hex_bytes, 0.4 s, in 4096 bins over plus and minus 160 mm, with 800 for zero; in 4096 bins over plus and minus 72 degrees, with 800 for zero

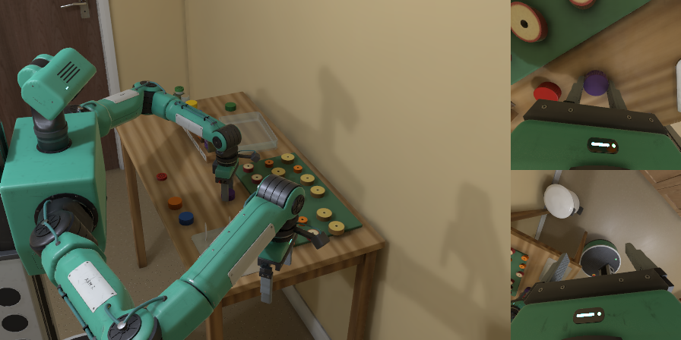R 51 870 908, 0 100 0, -37 0 -93, 110. L -82 1137 1579, 0 100 0, -24 -1 -97, 44. Base. Camera 1154, 0 55 83, 100 -1 0

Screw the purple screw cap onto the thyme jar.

8008008008008008000007CA7875877FF7FE747B73800800800
